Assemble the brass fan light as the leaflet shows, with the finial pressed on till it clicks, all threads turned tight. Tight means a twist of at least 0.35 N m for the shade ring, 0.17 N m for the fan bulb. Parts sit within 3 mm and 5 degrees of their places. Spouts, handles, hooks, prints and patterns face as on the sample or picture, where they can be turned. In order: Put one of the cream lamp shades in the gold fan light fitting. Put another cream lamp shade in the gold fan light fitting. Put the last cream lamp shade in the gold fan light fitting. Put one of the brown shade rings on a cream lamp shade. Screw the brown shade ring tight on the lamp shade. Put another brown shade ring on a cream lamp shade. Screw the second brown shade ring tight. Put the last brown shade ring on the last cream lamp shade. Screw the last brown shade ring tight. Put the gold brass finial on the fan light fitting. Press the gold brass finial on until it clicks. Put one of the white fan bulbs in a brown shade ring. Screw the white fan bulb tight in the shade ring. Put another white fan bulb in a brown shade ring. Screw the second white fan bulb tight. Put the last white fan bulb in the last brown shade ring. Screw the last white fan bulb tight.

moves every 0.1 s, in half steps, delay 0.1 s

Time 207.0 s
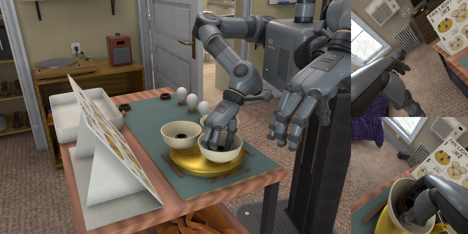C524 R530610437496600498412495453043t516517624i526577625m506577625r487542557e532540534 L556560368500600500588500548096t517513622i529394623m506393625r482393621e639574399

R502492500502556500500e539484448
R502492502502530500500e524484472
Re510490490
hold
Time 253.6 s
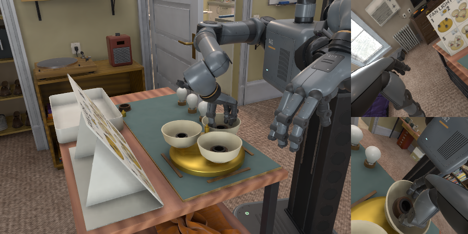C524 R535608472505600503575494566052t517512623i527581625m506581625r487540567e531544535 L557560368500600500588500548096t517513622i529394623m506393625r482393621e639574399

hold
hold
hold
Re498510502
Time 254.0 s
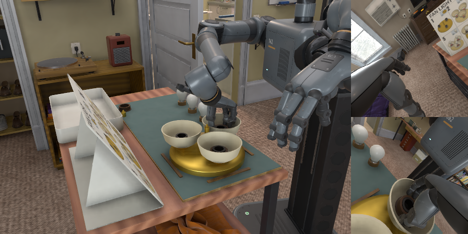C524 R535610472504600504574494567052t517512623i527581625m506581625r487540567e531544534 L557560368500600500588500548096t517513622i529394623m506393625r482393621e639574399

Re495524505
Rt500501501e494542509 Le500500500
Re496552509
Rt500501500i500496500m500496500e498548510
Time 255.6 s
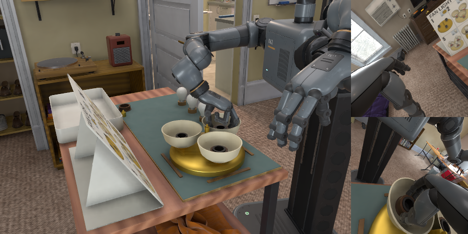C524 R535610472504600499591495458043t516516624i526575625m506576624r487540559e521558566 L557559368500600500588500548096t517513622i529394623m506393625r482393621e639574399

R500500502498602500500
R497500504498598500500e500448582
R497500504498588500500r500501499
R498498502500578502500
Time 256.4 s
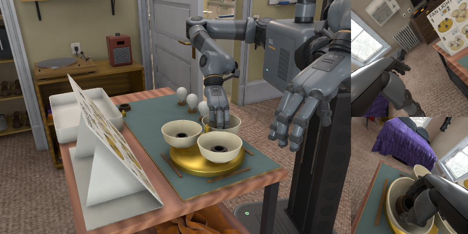C524 R535610472501600495489495401043t517517623i526576625m506577625r487542557e522549587 L557560368500600500588500548096t517513622i529394623m506393625r482393621e639574399

R498494500500594502500e496546469
R498494498500602502500
R498494498500604502500
R496494497500602502500e501524400
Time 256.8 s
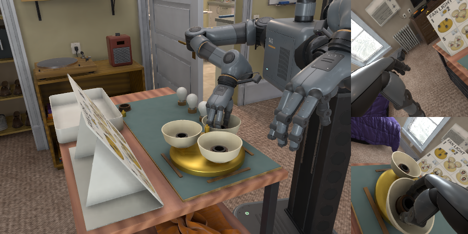C524 R535610472497600497426495433043t517516624i526576625m506577625r487542557e521559575 L557560368500600500588500548096t517513622i529394623m506393625r482393621e639574399

R496494497500602500500
R498494500502602500500e511486394
R500494500502600500500e515442393
R500494500502584500500e517428412
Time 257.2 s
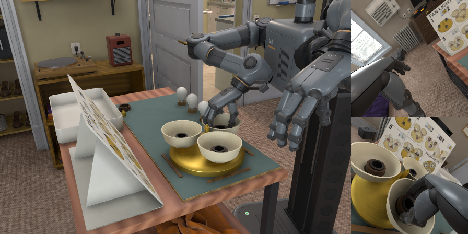C524 R535610472495600500400495501043t517516624i526576625m506576625r487542557e523556554 L556560368500600500588500548096t517513622i529394623m506393625r482393621e639574399

R502494502500562500500e515444442
R501494504500534500500e512464470
R500494502500512500500
hold
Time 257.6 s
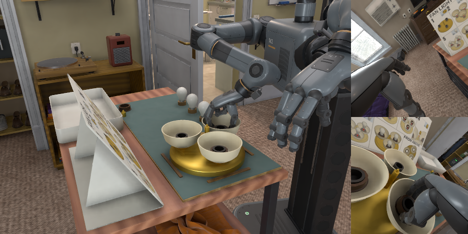C524 R535610472495600502405495530043t517516624i526576625m506576625r487542557e526548545 L556560368500600500588500548096t517513622i529394623m506393625r482393621e639574399

R500494502500500500500
Rt501518497i499491498m500491498r500501500
R502496502t501508499i500496499m500496499
R503500505500498500500t500499500i500501500m500501500r500499500e500488502
Ri500501500r500499500e500480502
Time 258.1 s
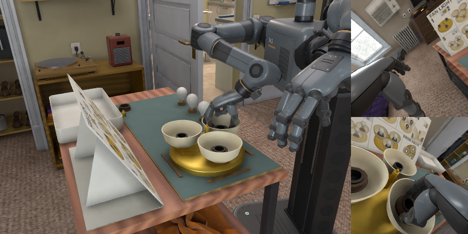C524 R535610472495600501405494529045t517514624i526576625m506577625r486543557e526548545 L556560368500600500588500548096t517513622i529394623m506393625r482393621e639574399

R504498503500498500500t500499500i500502500m500502500
R502492502500492500500t499498500i500502500m500502500
R502486502500484500500t499497500i500503500m500504500
R502482502500466500500m500503500
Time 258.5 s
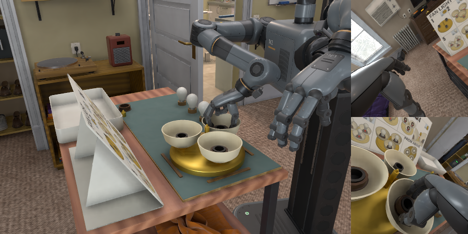C524 R535609472494600501403494523051t517512624i526579625m506580625r487542557e525545547 L557560368500600500588500548096t517513622i529394623m506393625r482393621e639575399

R500482502500442500500t500499500i500503500m500501500r500499503
R500488502500418500500t500501500i500501500r500499505
R502494502500402500500r500499505e484470593
R502500502500394500500r500499506
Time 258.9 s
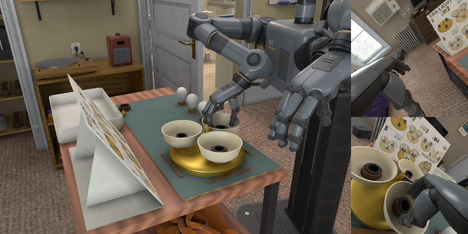C524 R535606472495600499405495469053t517512624i527581625m506581625r487541561e522539561 L557560368500600500588500548096t517513622i529394623m506393625r482393621e639574399

R500500502500392500500r500500505
R500502502500390500500r500500504e503488600
R500500502500390500500
R500500502500404498500
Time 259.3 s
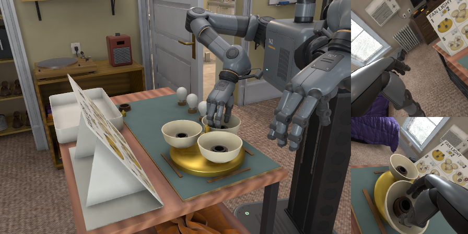C524 R535606473497600496457495410052t517512624i527581625m506581625r487540566e522535581 L557559368500600500588500548096t517513622i529394623m506393625r482393621e639574399

R498498500498424498500e515450517
R498498498498436498500
R498498500500442500500e519430475
R496498499500448500500e509466475
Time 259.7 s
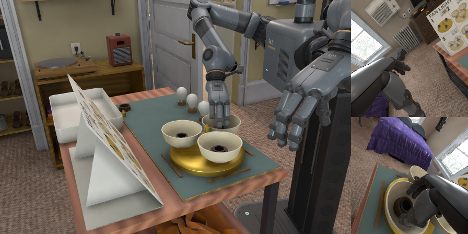C524 R535606473500600495507495400052t517512624i527581625m506581625r487540567e526523581 L557559368500600500588500548096t517513622i529394623m506393625r482393621e639574399

R496500497500452500500e491526496
R500500500500452500500e478576510
R502500502500450500500e476596510
R500500502500436500500e478610488
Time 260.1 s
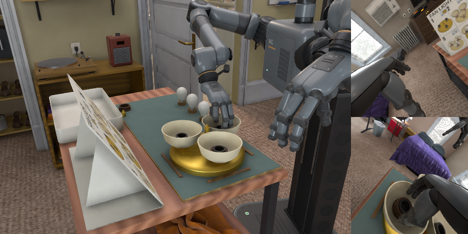C524 R535606472502600495541495409052t517512624i527581625m506581625r487540567e523535581 L557559368500600500588500548096t517513622i529394623m506393625r482393621e639574399

R500500500502412500500
R500500500500396500500
R500500498500390500500e501542402
R500500498502390500500
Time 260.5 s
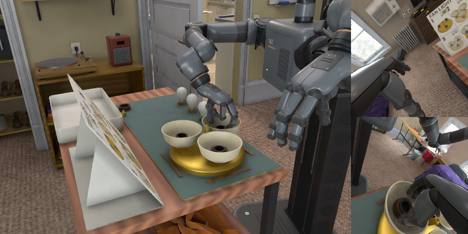C524 R535606472505600497591494458052t517512624i527581625m506581625r487540567e521551567 L557560368500600500588500548096t517513622i529394623m506393625r482393621e639574399

R500500498502390502500e521504384
R500502500502390502500e528486387
R500500498502390502500e538472389
R498504498501404504500e538460408
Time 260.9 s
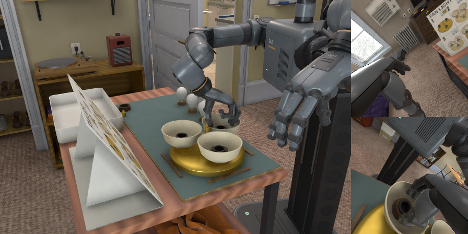C524 R535606472506600501593494537052t517512624i527581625m506581625r487540567e526550544 L557560368500600500588500548096t517513622i529394623m506393625r482393621e639574399

R498510500501424504500e535452434
R498518502501452504500e525470458
R498522502502478502500e513496476
R498518502502492502500
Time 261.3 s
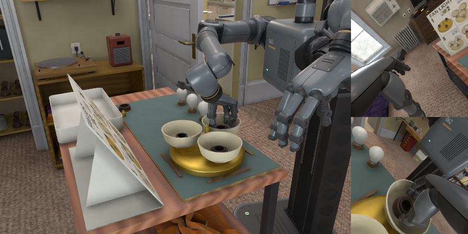C524 R535609472504600503572494569053t517512624i527581625m506581625r487540567e532545534 L557560368500600500588500548096t517513622i529394623m506393625r482393621e639574399

R500510502
Rt500501500
hold
hold
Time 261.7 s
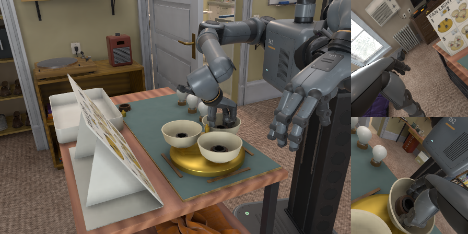C524 R535610472504600504571495570052t517512624i527581625m506580625r487540567e532545534 L557560368500600500588500548096t517513622i529394623m506393625r482393621e639574399

Rm500501500
Re495520503
Rm500500499e492536509
R500500500500502500500t501500500i500495500m500495500e494534511
R500500500500504500500e497520507
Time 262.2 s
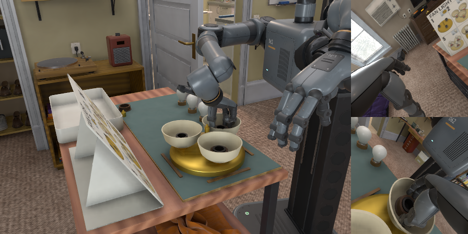C524 R535610472504600504571495570052t517512624i527581625m506580624r487540567e531550535 L557560368500600500588500548096t517513622i529394623m506393625r482393621e639574399

R500500500500506500500t500500499i500495500m500495501e497510507
R500500500500508500500t499500500i499495500m500495500
R500500502500522500500i499494500m500499500
R498500502500540500500t500510499i500496499m500495498
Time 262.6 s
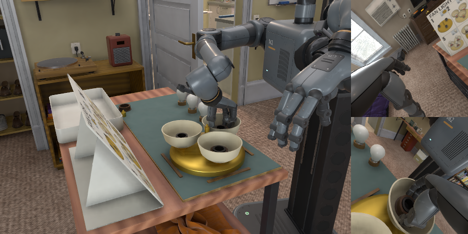C524 R535610472504600504575495566047t517511623i526575625m506575625r487540567e530552537 L557560368500600500588500548096t517513622i529394623m506393625r482393621e639575399

R498500500500566500500t502526496i499489498m500488496r500500497
R498500500498592500500t504540489i499482495m500481493e466504579
R500500502498606500500t504541488i498480495m500479493r500500497
R500500502498610498500t504541487i498477494m500477492r500500497e468492612
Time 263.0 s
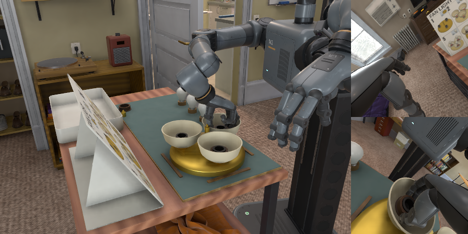C524 R535611472504600501598496517042t516515623i526574625m506575625r487540564e524553551 L557559368500600500588500548096t517513622i529394623m506393625r482393621e639574399

R500500502498612498500t505541487r500500497
R498500502500612498500i498478494r500500497
R498500502500606498500r500500497e497454597
R498500502498598500500
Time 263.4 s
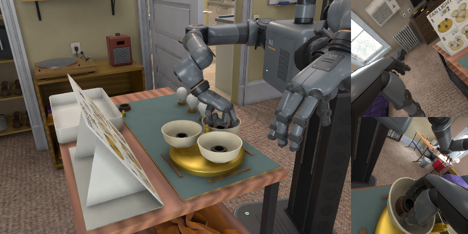C524 R535611472504600498580496440042t515516623i526574625m506575625r487540560e521547573 L557560368500600500588500548096t517513622i529394623m506393625r482393621e639575399

R498500502498588500500t506541487r500501498
R497498504498574500500
R497498504498562500500
R497498504498556500500r500501499e510458512
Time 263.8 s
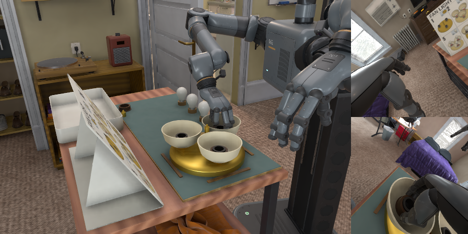C524 R535611472501600496532496405042t516516623i526574625m506575625r487541558e523531580 L557560368500600500588500548096t517513622i529394623m506393625r482393621e639575399

R499496504500556500500
R499496504500566500500
R497496504498576500500
R498494502498586502500
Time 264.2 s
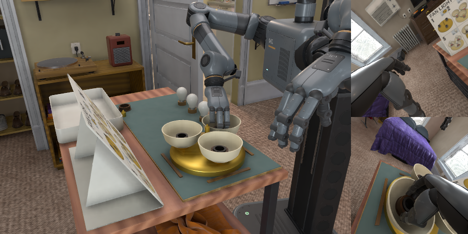C524 R535611472500600496487496401042t516516623i526574625m506575625r487542557e522539583 L557560368500600500588500548096t517513622i529394623m506393625r482393621e639574399

R498496500498598502500
R498496500498606502500e491534433
R498498500500610502500
R498500498500604502500e502520398
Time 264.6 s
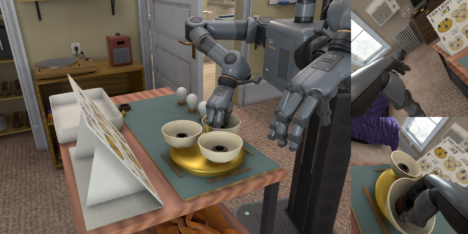C524 R535611472497600497425496434042t517516624i526574625m506575625r487542557e521548570 L556559368500600500588500548096t517513622i529394623m506393625r482393621e639574399

R500500500500586502500
R500500500500568502500
R500500502502554500500e511500443
R502500502502542500500e511470453
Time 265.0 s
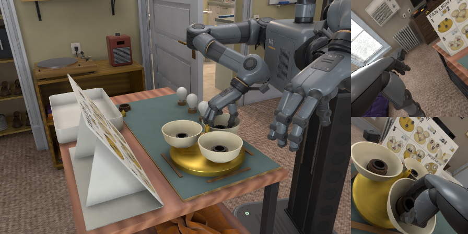C524 R535611471495600499401495488042t514516623i526573625m506575625r487542557e523551555 L556560368500600500588500548096t517513622i529394623m506393625r482393621e639574399

R501500504502534500500t510541487r500501499e512464462
R501500506500526500500e509472475
R501500506500514500500
Rt514541487m500475491
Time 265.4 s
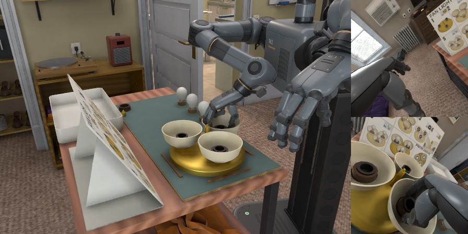C524 R534611471495600500400495508042t511516623i526573625m506576625r486543556e524545550 L557560368500600500588500548096t517513622i529394623m506393625r482393621e639575398

R501500506502504500500
hold
hold
R503504507500510500500t515541486e504494491
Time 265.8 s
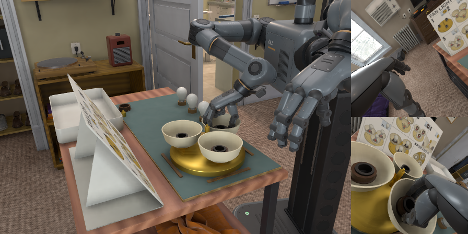C524 R534611471495600500400495508042t512516623i526573625m506576625r486543556e524545550 L557560368500600500588500548096t517513622i529394623m506393625r482393621e639575398

R505506507500518500500e505492485
R505508507500520500500e508490479
R505508507500518500500e508494481
R505506507502514498500e504498489
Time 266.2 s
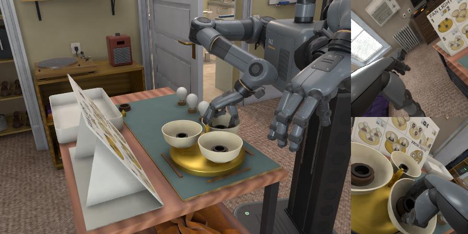C524 R534611471494600500402494517042t512516623i526573625m506576625r486543556e525543547 L557560368500600500588500548096t517513622i529394623m506393625r482393621e639574399

Rt516541486
hold
R505506507500506500500
Rt517542486
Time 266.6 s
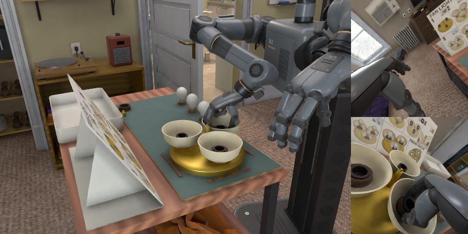C524 R534611471495600501402494519042t512516623i526573625m506576625r486543556e526542547 L556560368500600500588500548096t517513622i529394623m506393625r482393621e639574399

Rt514532492i498483496m500481494
R503504507500504498500t505511499i499494499m500493499e503492496
R503502507500502498500t500499500i500501500m500501500e502484498
R505500507t500499500i500501500e505478495
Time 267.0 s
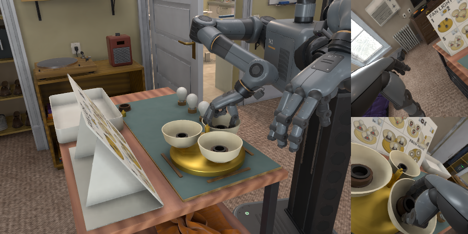C524 R534611471495600500402495518044t511515623i526574625m506576625r486543556e526540547 L556560368500600500588500548096t517513622i529394623m506393625r482393621e639574399

R503494507502500500500t501499500i500501500m500501500e505476497
R503476505t500498500i500501500m500502500e504476501
R501456504t501494500i500503500m500505500r500499502e503470507
R497434506500502500500t503496500i500505499m500505499r500499505e510440510
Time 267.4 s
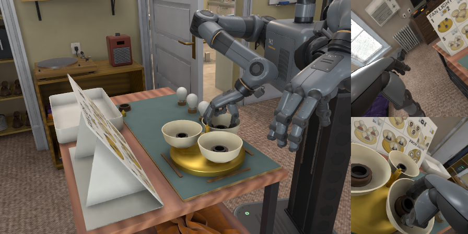C524 R535608472494600501402494518049t512513623i526577625m506579625r486543556e527535547 L556560368500600500588500548096t517513622i529394623m506393625r482393621e639574399

R488424510500504500500t504499500i500503499m500501499r500499505e517418518
R463438532500508500500t503502501i500501500r500499505e510428541
R439464553500512500500t502502500r500499505e498456563
R423488569500514498500t501502500r500499504
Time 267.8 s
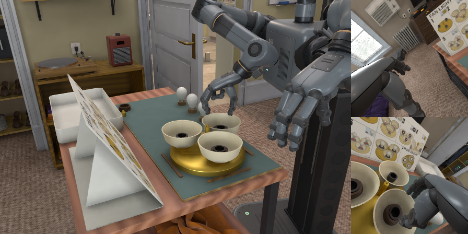C524 R530594477494600501403494522054t516511624i527581625m506581624r487541563e528521555 L557560368500600500588500548096t517513622i529394623m506393625r482393621e639574399

R419504572500514498500r500499503
R419514570500514500500
R419516568500516502500
R421518568502518500500
